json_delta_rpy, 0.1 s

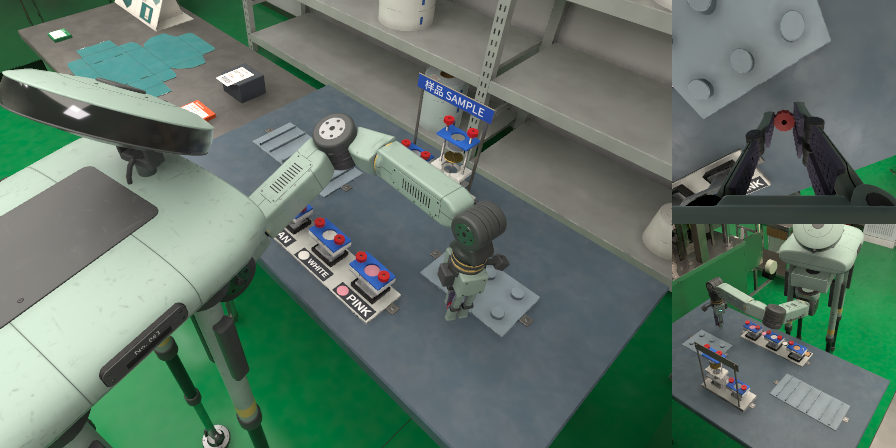R 479 -412 61, 1 -1 -100, -67 -74 0, 24. Base. Camera -110 -538 899, 55 40 -73, 59 -81 0

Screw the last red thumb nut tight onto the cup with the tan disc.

{"arm": {"position": {"x": 4.5, "y": 21.4, "z": 8.0}, "rotation": {"roll": 0.0, "pitch": 0.0, "yaw": 6.9}, "grip": 0.13}}
